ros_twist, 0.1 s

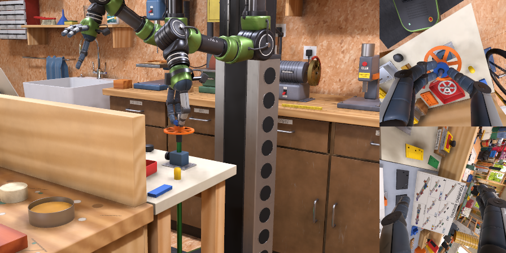R 498 -231 308, 71 34 -61, 44 47 77, 126, tips 0 -75 146, 12 74 147, -12 74 147. L 425 295 133, -2 -8 -100, 26 96 -8, 17, tips 0 16 144, 12 -19 146, -12 -16 145. Base. Camera 1148 1292 380, -59 -78 -21, -80 61 0

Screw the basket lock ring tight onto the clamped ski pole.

right_twist: {linear: {x: 0.000, y: 0.000, z: 0.000}, angular: {x: 0.00, y: 0.00, z: 0.00}}
right_gripper: {position: 0.126}
right_thumb: {thumb_x: 0.000, thumb_y: 0.000, thumb_z: 0.000}
right_index: {index_x: 0.000, index_y: 0.000, index_z: 0.000}
right_middle: {middle_x: 0.000, middle_y: 0.000, middle_z: 0.000}
left_twist: {linear: {x: 0.000, y: 0.000, z: 0.011}, angular: {x: 0.00, y: 0.00, z: 0.00}}
left_gripper: {position: 0.003}
left_thumb: {thumb_x: 0.000, thumb_y: 0.170, thumb_z: 0.070}
left_index: {index_x: 0.000, index_y: -0.140, index_z: 0.060}
left_middle: {middle_x: 0.000, middle_y: -0.130, middle_z: 0.060}
cmd_vel: {linear: {x: 0.000, y: 0.000}, angular: {z: 0.00}}
